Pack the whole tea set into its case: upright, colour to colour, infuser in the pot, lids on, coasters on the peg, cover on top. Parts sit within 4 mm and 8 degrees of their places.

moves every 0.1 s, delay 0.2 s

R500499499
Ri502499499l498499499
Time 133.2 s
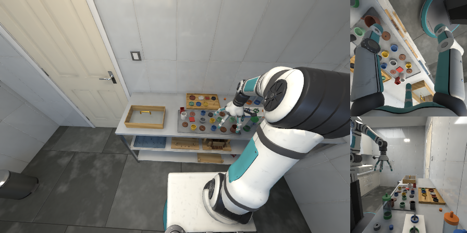C550 R585650364500600500400500501158t500410647i585472647m553573647r447573647l415472647e553535283

Ri510497495l490497495
Ri519494489l481494489
Ri519494489l481494489
Ri516495489l484495489
Ri512496490l488496490
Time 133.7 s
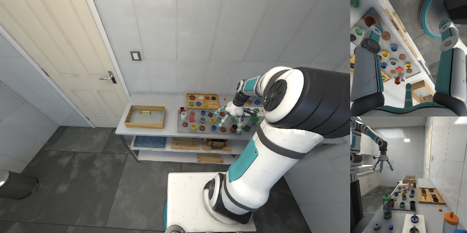C550 R585650364500600500400500501158t500410647i597468641m553573647r447573647l403468641e553535283

hold
hold
hold
B503499500
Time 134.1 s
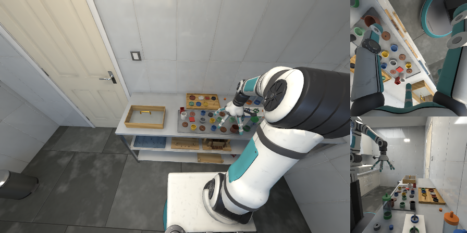C550 R585650364500600500400500501158t500410647i611464630m553573647r447573647l389464630e553535283

B509497498
R501500500 B519494497
B528490496
B536487495
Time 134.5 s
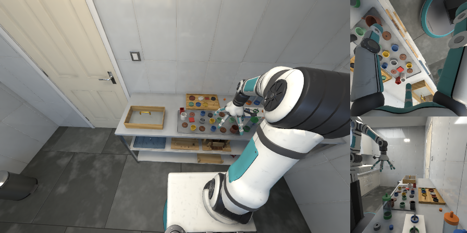C550 R585650365500600500400500501158t500410647i613463629m553573647r447573647l387463629e553535284

B542485493
B547484492
B549483492
B549483492
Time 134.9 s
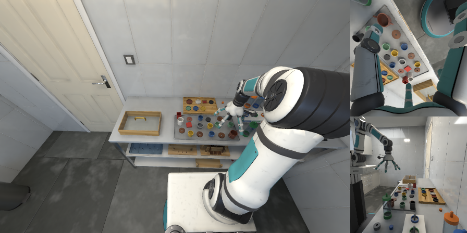C550 R585650364500600500400500501158t500410647i613463629m553573647r447573647l387463629e552535281

B547483492
B544485493
B540486494
B534489495
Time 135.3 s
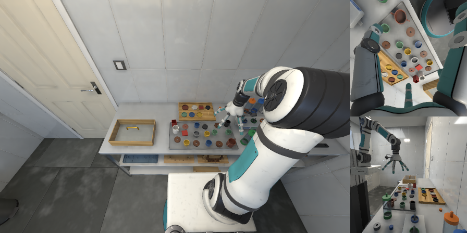C550 R585650364500600500400500501158t500410647i613463629m553573647r447573647l387463629e552535281

B525491496
B516495497
hold
hold
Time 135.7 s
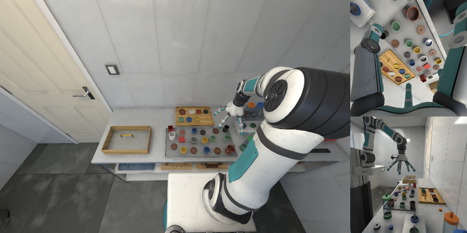C551 R585650363500600500400500501158t500410647i613463629m553573647r447573647l387463629e552535281

hold
hold
hold
hold
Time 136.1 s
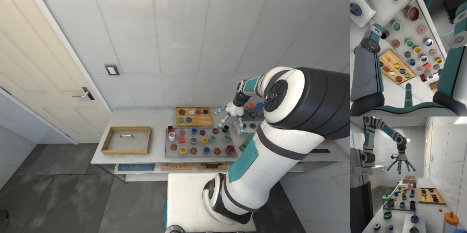C550 R585650364500600500400500501158t500410647i613463629m553573647r447573647l387463629e553535284

hold
hold
hold
R500503499e500504500
R500511499e500512500
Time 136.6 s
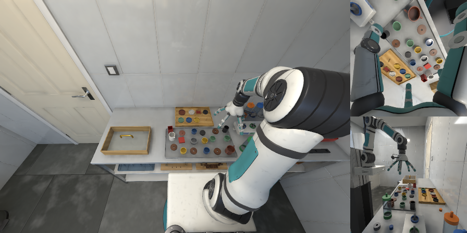C550 R585650364500600500400500501158t500410647i613463629m553573647r447573647l387463629e553535284

R500519499e500519501
R501525499e501522502
R501525499e501522502
R501522499e500521501
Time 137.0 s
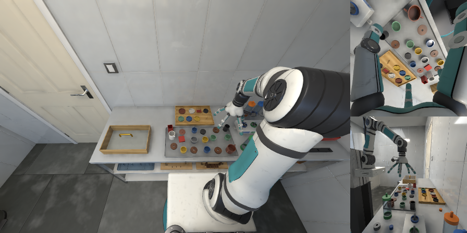C550 R585651364500600500400500501158t500410647i613463629m553573647r447573647l387463629e553534284

R500519499e500520500
R500517499e500520499
R500512499e499519496
R500505499
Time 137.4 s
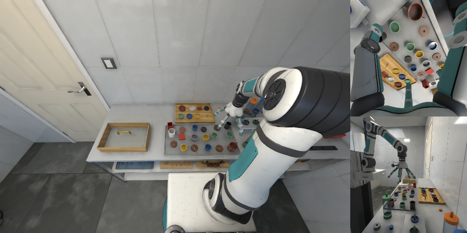C550 R585652364500600500400500501158t500410647i613463629m553573647r447573647l387463629e553534284

hold
hold
hold
hold
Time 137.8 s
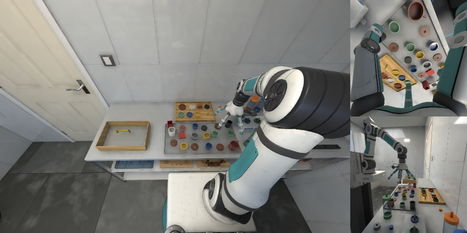C550 R585650365500600500400500501158t500410647i613463629m553573647r447573647l387463629e553535284

R502500497500501500500
R503500496500502500500
R504499495500504500500
R505499494500505500500t500502500m499499500r501499500
R506499492500505500500t500505500m497496500r503496500
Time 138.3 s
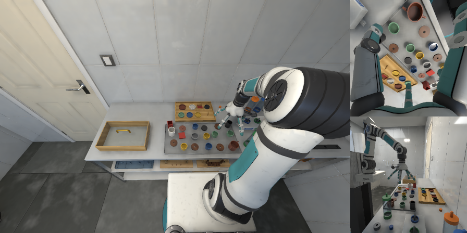C550 R586650364500600500400500502158t500410647i613463629m553573647r447573647l387463629e553535283

R507499492500505500500t500508500m495493500r505493500
R507499492500506500500t500510500m494492500r506492500
R507500492500506500500t500510500m494491500r506491500
R507500491500506500500t500508500m494491500r506491500
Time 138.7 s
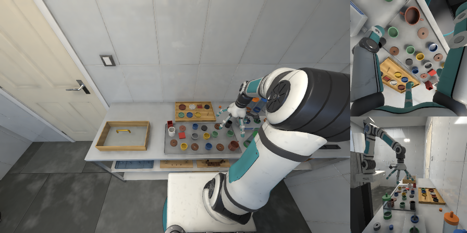C550 R588650361500600500400500510154t500415647i613463629m550569647r450569647l387463629e553534282

R508500490500507500500t500506500m494491500r506491500
R508500490500507500500t500505500m494491500r506491500
R508501490500507500500t500506500m493491500r507491500
R509502490500508500500t500507500m493491500r507491500
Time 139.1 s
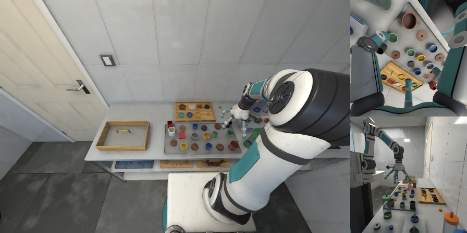C550 R591650358500600500402500519129t500426647i613463629m543558647r457558647l387463629e553534280

R509504489500508500500t500508500m493491500r507491500
R509506489500508500500t500508500m493491500r507491500
R509507489500508500500t500508500m493491500r507491500
R509509489500508500500t500508500m493490500r507490500
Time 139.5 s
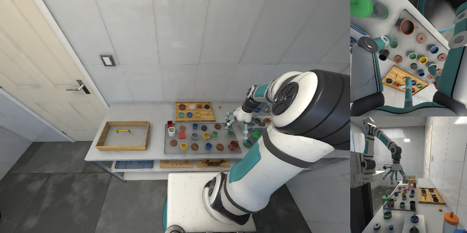C550 R595651353500600500405500531107t500434647i613463629m535548647r465548647l387463629e554534279

R509512489500508500500t500508500m497496500r503496500
R509514490500508500500t500509500m497496500r503496500
R509516490500508499500t500510500m498497500r502497500
R508518490500507499500t500510500
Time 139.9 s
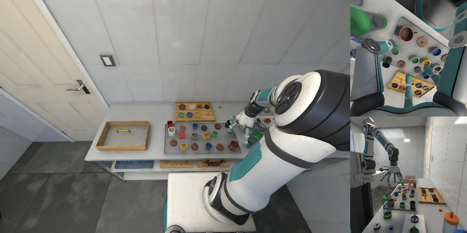C550 R598656349499600500409500542084t500444647i613463629m528538647r472538647l387463629e555534279

R507520491500506500500t500506498i500500501m495493498r505493498l500500501
R506521492500506500500t500501500m500499500r500499500
R506521493500505500500t500501500m500500499r500500499
R505521494500504500500t500502501m502502501r498502501
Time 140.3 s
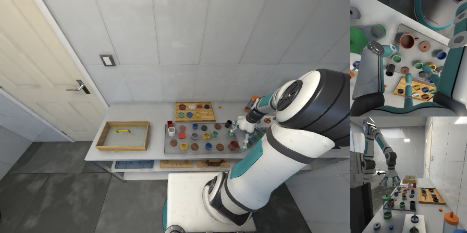C550 R602664345500600500414500552071t500455647i613463629m525535647r475535647l387463629e558535282

R504521494500504500500t500502500
R503521495501503499500
R502521496501502499500
R501518498500502500500
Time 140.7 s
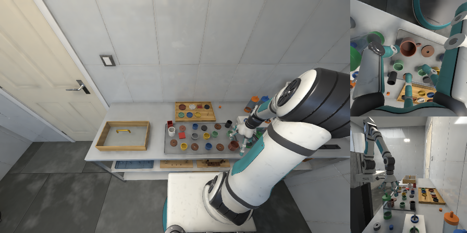C550 R604673342499600500418500558070t500456647i613463629m526535647r474535647l387463629e562537286

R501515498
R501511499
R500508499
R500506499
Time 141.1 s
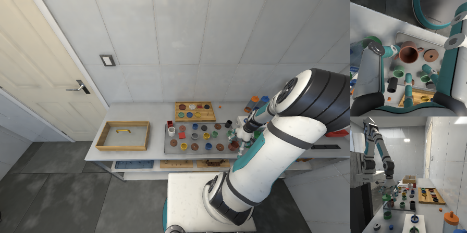C550 R605682342500600500420500560071t500456647i612463629m526535647r474535647l388463629e566540290

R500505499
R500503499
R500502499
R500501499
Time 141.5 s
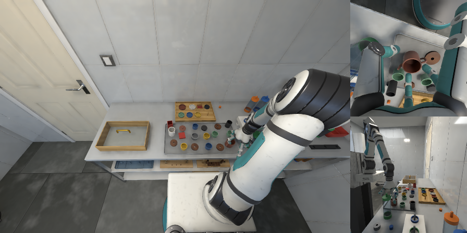C550 R605685341500600500420500560071t500456647i612463629m526535647r474535647l388463629e568541293

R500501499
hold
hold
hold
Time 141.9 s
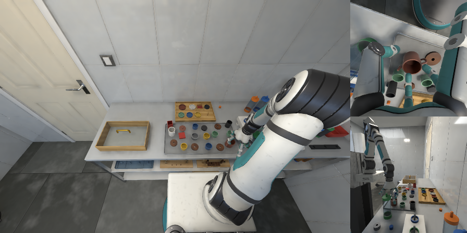C550 R605686341500600500420500560071t500456647i612463629m526535647r474535647l388463629e568541293

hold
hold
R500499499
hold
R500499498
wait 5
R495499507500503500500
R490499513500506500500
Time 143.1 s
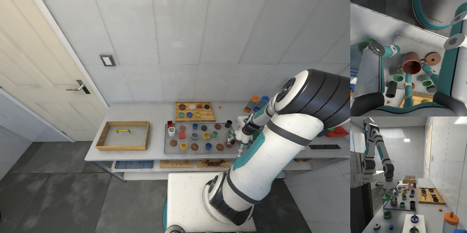C550 R605686341500600500420500560071t500456647i612463629m526535647r474535647l388463629e568541293

R490499513500506500500
R492500509500504500500
R495500506500502500500
R498499503500502500500
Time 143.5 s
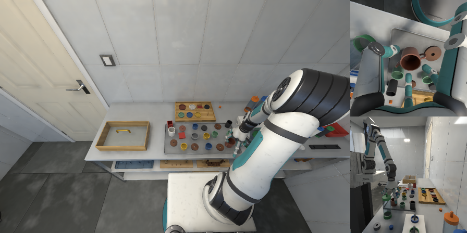C550 R602686345500600500424500565071t500456647i612463629m526535647r474535647l388463629e567542295

R499499501
hold
hold
R500499499
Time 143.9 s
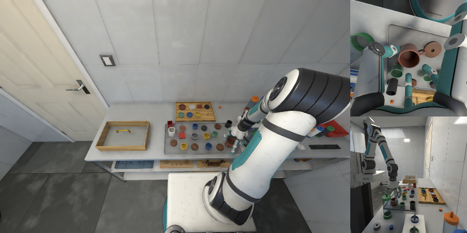C550 R600686348500600500426500567071t500456647i612463629m526535647r474535647l388463629e567542296

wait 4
R499504499
R499510500
R499513500501499500500
R500513499
R500509498
